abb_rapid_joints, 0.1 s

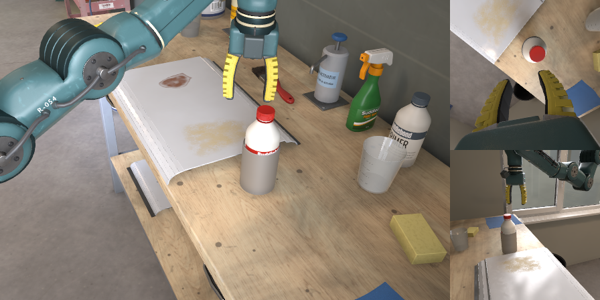R joints -16 21 79 17 0 -116 138, 477 79 247, 0 0 -100, 86 -52 0, 53. Torso joints 410. Camera 111 -490 645, 39 68 -62, 89 -46 4
MoveAbsJ [-16.5,20.6,79.2,16.6,0.1,-116.3,137.8], vmax, fine, tool0;
g_MoveTo 53.1;
Set_torso [409.5];

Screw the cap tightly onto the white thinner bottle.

Stop;
